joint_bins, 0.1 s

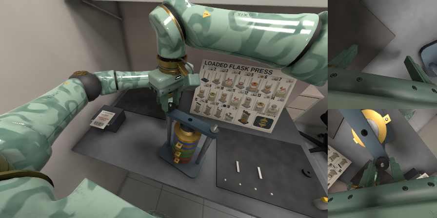R joints 112 -9 -89 77 -112 113 168, 396 120 275, 1 -1 -100, -87 49 -2, 34. L joints 82 32 -88 80 109 -101 23, 542 193 63, 0 2 -100, -83 -55 -1, 110. Torso joints 359. Base. Camera 133 32 537, 64 27 -72, 39 -92 0

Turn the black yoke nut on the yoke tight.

128 128 128 128 128 128 128 108 128 128 128 128 128 128 128 255 128 128 128 128
